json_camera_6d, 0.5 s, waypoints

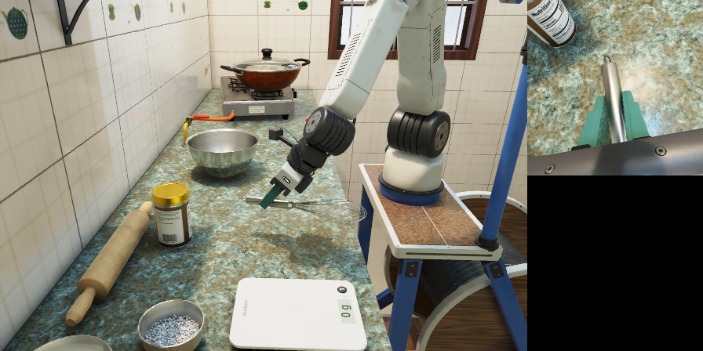R 9 56 930, -55 65 53, 36 -38 85, 19. Camera 516, 0 -92 -40
{"arm": {"position": [0.009, 0.056, 0.930], "rotation": [-0.755, -0.656, 0.026, 0.364, -0.385, 0.848], "gripper": 0.019}}

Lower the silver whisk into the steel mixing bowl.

{"arm": {"position": [-0.013, -0.047, 0.943], "rotation": [-0.695, -0.716, 0.065, 0.461, -0.375, 0.804], "gripper": 0.000}}
